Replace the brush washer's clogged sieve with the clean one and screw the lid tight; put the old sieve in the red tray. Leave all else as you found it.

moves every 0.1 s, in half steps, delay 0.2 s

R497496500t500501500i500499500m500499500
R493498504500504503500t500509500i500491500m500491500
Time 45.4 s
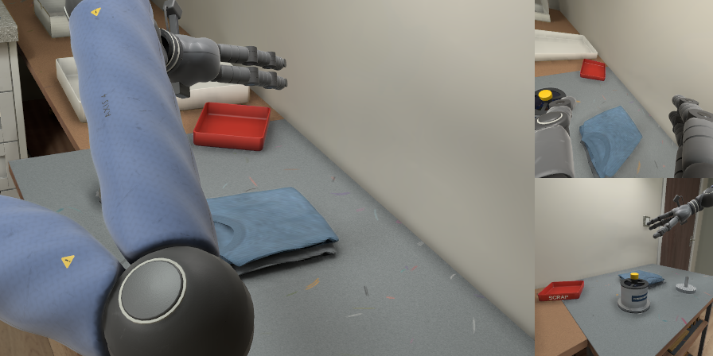C529 R489621545541549577591469471152t500408677i515590678m485590678e486607382

R486502511500508511500t500512500i500488500m500488500
R480506520500514520500t500511499i500489499m500489499
R476510527500518525500t500508499i500490499m500490499
R473512532500522528500t500507500i500489500m500489500
R470512532498524530500t500506500i500488500m500488500
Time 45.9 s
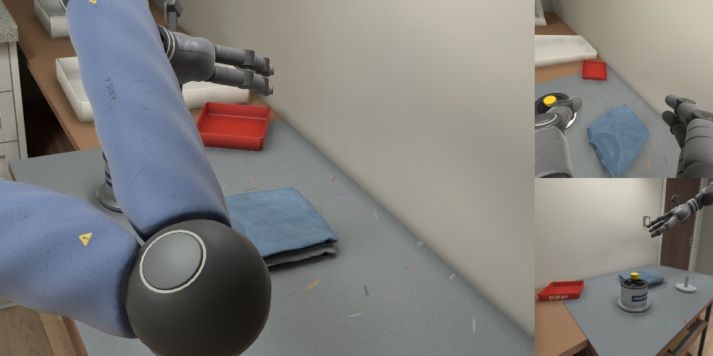C529 R486623549541554573591481463130t500422676i515575678m485575678e491601391

R470512532498526530500t500506500i500488500m500488500
R470512532498526530500t500507500i500488500m500488500e519442571
R472512531497526528500t500508500i500488500m500488500e510428564
R472510531497526528500t500508500i500488500m500488500e501420558
R472512531497526528500t500509500i500488500m500488500e494420557
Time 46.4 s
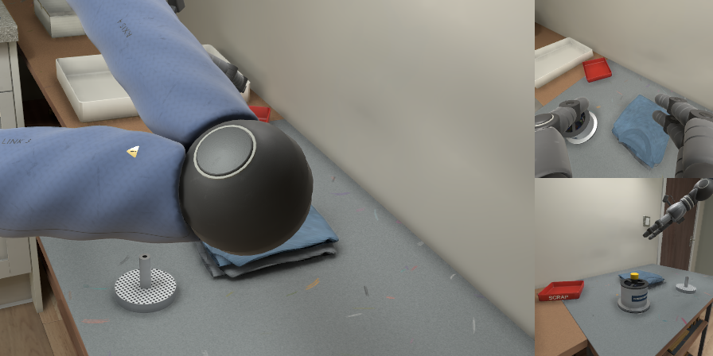C529 R480628557540566564582505443101t500433677i515557678m485557678e498586412

R473512530497528528500t500509500i500488500m500488500e490420552
R473512530496528527500t500510500i500488500m500488500e484416552
R473510530496528527500t500510500i500488500m500488500e479414552
R473510530494528525500t500510500i500495500m500495500e474416551
R473510530494528525500t500512500i500495500m500495500e470418549
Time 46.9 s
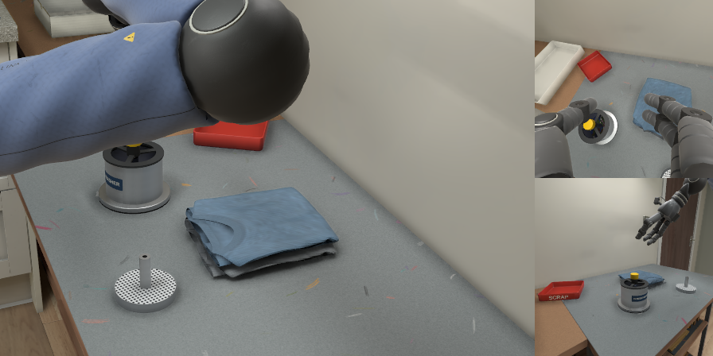C529 R473632565536577552561522424069t500447677i515539678m485539678e495562429

R476510530494530525500t500512500e474432551
R474510528494530525500t500503500i500499500m500499500e486456556
R474512528493530524500t500507499i500492499m500492499
R476512530493530524500t500504500i500499500m500499500
R474512531491530523500t500508499i500495499m500495499e495484561
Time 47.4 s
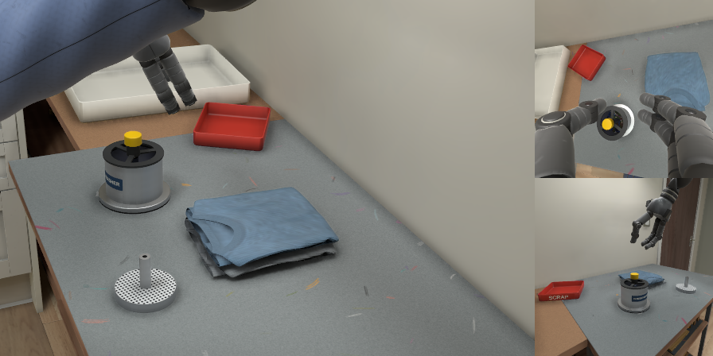C529 R467636572529588538532529410052t500459677i515534678m485534678e489545446

R474512528490530521500t500502500i500503500m500503500e481466558
R474510528490530521500e476462555
R476508530491530520500e484478555
R477510528489530520500e494494559
R479512527487530521500e498502561
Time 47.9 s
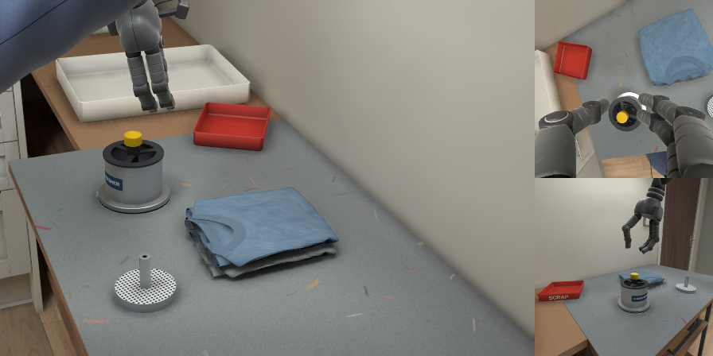C529 R461640580520595524499524403046t500465676i515534678m485534678e484537462

R477512528487532518500
R477512528486532517500
R477510525486528517500e491502557
R480508523487526515500e480486548
R483506520489522511500e480484540
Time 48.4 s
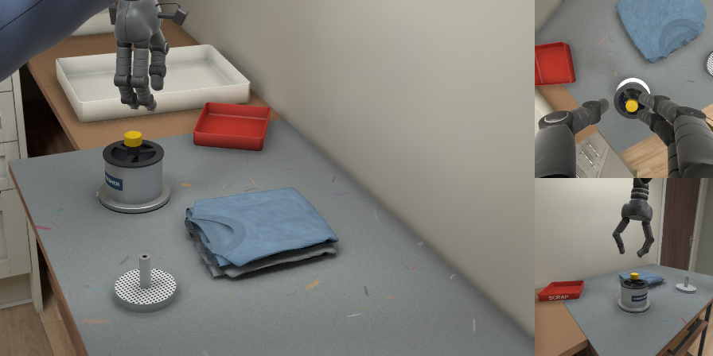C529 R455644587507600507469509405047t500464676i515534678m485534678e482536479

R487504515491516508500e490496532
R491502508494510506500
hold
R497498500
hold
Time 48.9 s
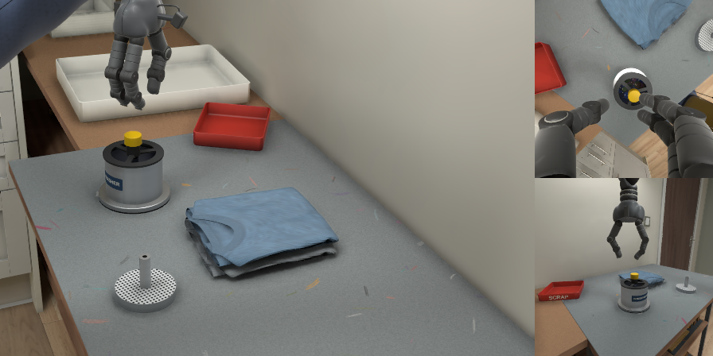C529 R453645590500600500456500410047t500464676i515534678m485534678e479534487

hold
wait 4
R496496499
hold
R494496500
hold
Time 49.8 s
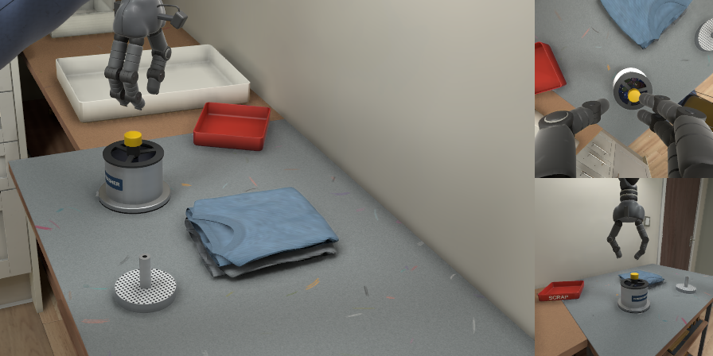C529 R452645590500600500457500410047t500464676i515534678m485534678e479534487

hold
R499498499500504500500
R497498497500524500500
R496500496500546500500
R493504496500570500500e514518500
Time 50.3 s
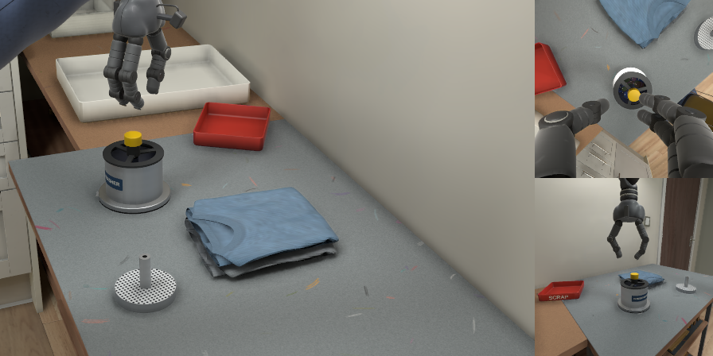C529 R452645590500600500450500413047t500464676i515534678m485534678e479534486

R493506496500586500500e516520501
R493506496499594499500e516522501
R494506494499598499500e517526500
R493508493500598500500e517526500
R492506494501598499500e518524499
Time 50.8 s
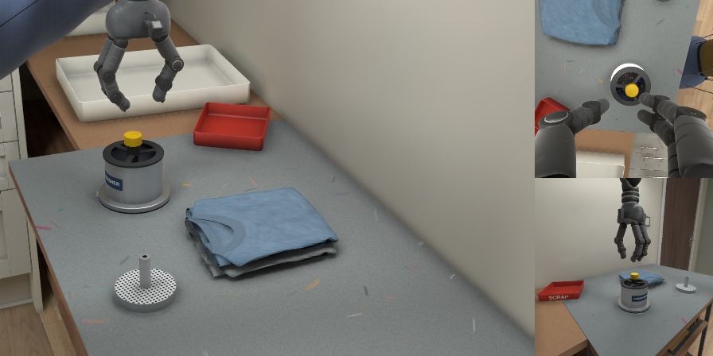C529 R451647589500600500404500473047t500464676i515534678m485534678e483539486

R493506496501598499500e517524500
R493506496500596500500e514524500
R493506493499594501500e514524500
R493504493500594500500e514524500
R494506494500594500500e514522500
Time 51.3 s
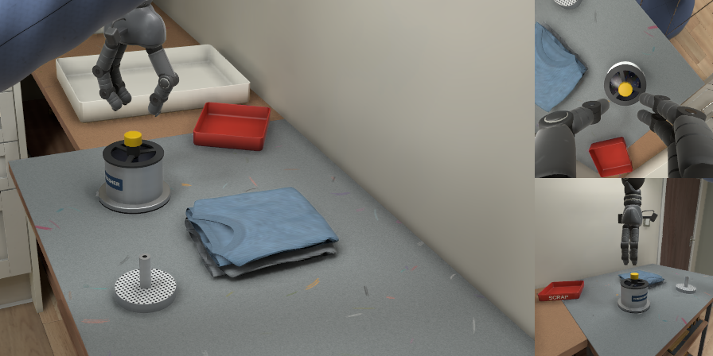C529 R450650587500600500418500558047t500464676i515534678m485534678e486544486

R494508494499592499500e501502499
R494506494500592500500e492486494
R492504494500592500500e499496496
R493504496500592500500e510514499
R494506494500592500500e507514499
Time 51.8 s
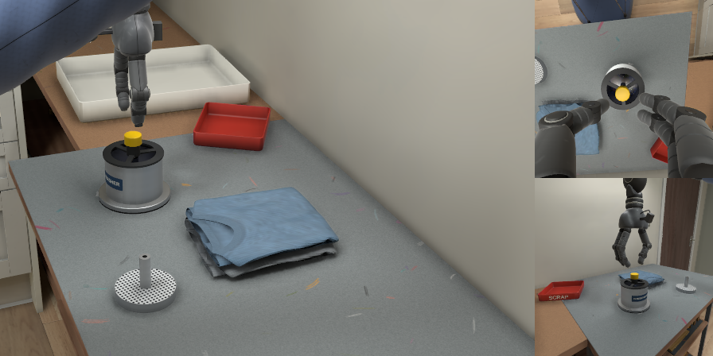C529 R449652586500600500490500599047t500464676i515534678m485534678e486544486

R494506494500590500500e487480493
R494504494501584499500e484474493
R493500496501562499500e496492496
R494502497500542500500e520532500
R499500499500524500500e528548503
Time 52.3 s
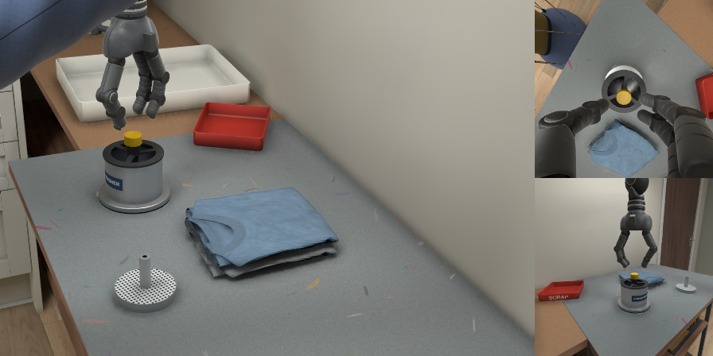C529 R448654584500600500561500580047t500464676i515534678m485534678e485542485

R500500500500510500500
hold
R494496500
hold
hold
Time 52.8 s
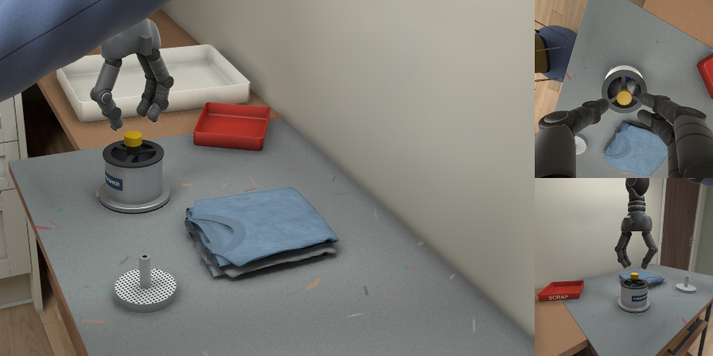C529 R449654584500600500569500572047t500464676i515534678m485534678e488547485

hold
R496508499t500504500i500496500m500496500e520536506
R493520499e535568513
R496532499t500504500i500496500m500496500e540584514
R496534499t500504500i500496500m500496500e534580514
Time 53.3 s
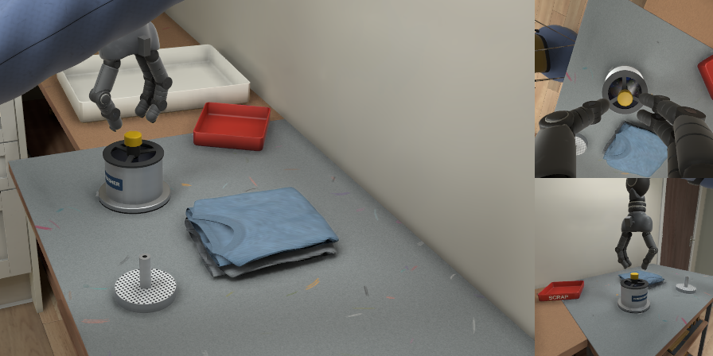C529 R448656584500600500569500573042t500467676i515532678m485532678e492554487

R496528499t500504500i500496500m500496500e524560510
R496518501t500504500i500496500m500496500e516540507
R496508501t500504500i500496500m500496500
R497502500t500504500i500496500m500496500
Rt500504500i500496500m500496500e499494496
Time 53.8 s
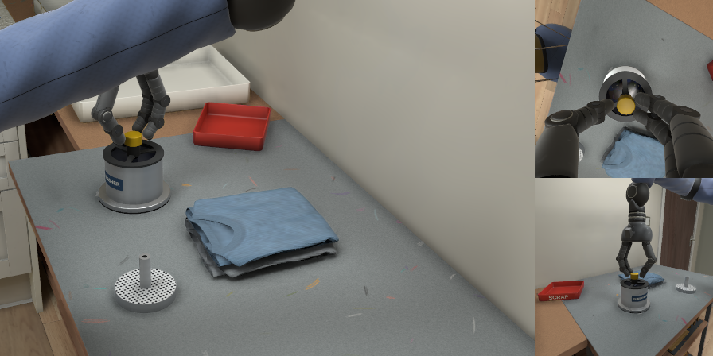C529 R448663584500600500569500573030t500473676i515526678m485526678e497567489

R496498499500498500500t500504500i500496500m500496500e494484494
R496496499500494500500t500504500i500501500m500501500e493480496
R496498499500494500500t500504499i500497499m500497499e493482496
R497502500500496500500t500514494i500488496m500487496e493484496
R497506500500496500500t500524488i500478492m500478492e493486499
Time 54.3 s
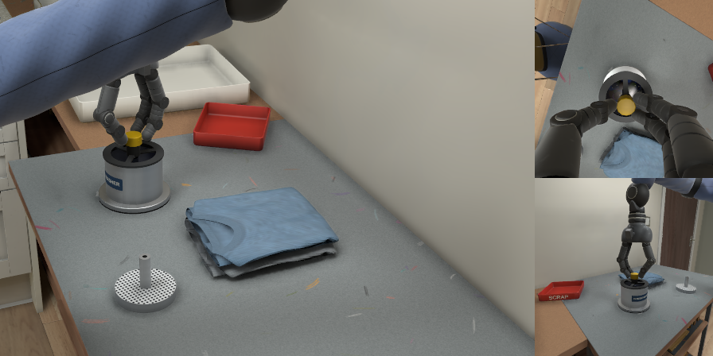C529 R448663584500600500567500575024t500478676i515524678m485525678e495562489

R497508500500496500500t500524488e494486497
R497512500500492500500t500526488i500478492m500477492e494486497
R497510500500480500500t500526488i500479492m500478492e489476497
R497510500499470501500e486468497
R499510499499464501500e490480499
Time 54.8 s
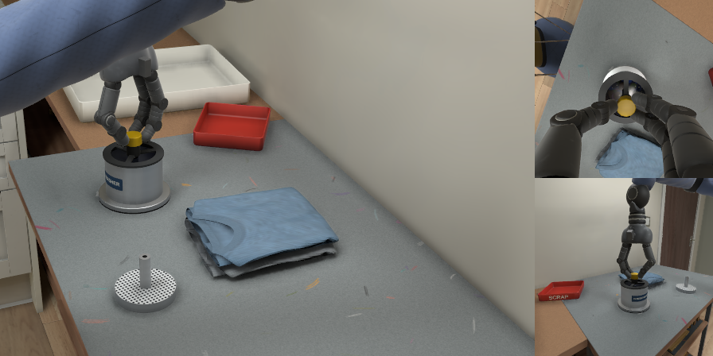C529 R448664584501600500560499580020t500479675i515521677m485522677e492555488

R499510499500460500500e497494497
R499510499500438500500e499500499
R499510499499414501500e497498500
R500510500499402501500e497496500
R499510501500400500500e496494501
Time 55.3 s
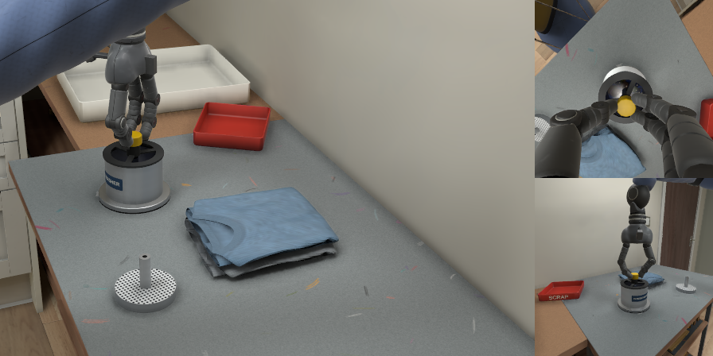C529 R448664584500600500514500599020t500479675i515521677m485522677e489550487

R497510500500400500500e497494503
R499510501499400501500e496494504
R497510503497400500500e496492504
R496508501500400500500e493492504
R496510501500400500500e494492503
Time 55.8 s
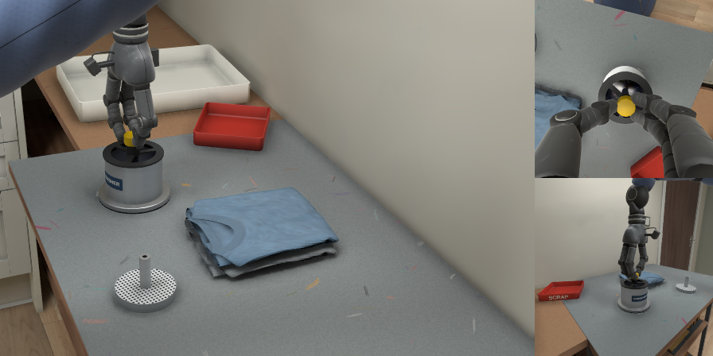C529 R449664584500600500431500573020t500479675i515521677m485522677e487546487

R496510501500402500500e503506506
R496508501499406499500e506512506
R496510501500406500500e500504506
R493508501500404500500
R493508501500402500500
